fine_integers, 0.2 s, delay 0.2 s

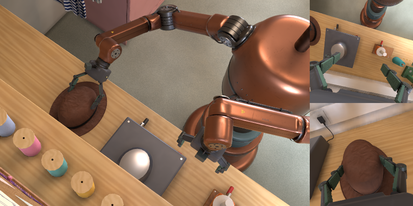R 554 -649 67, 81 -2 -58, -3 -100 0, 121. L 576 -82 431, 0 0 -100, 0 100 0, 138. Camera 969 -114 1650, -35 -15 -92, -58 81 9
55362,-64932,6694,27876,-407,14280,12132,57565,-8179,43145,-3,-31411,-6,13800

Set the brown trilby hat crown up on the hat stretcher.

55371,-64954,6985,27883,-369,14163,10754,57642,-8209,43118,2,-31403,-2,13798
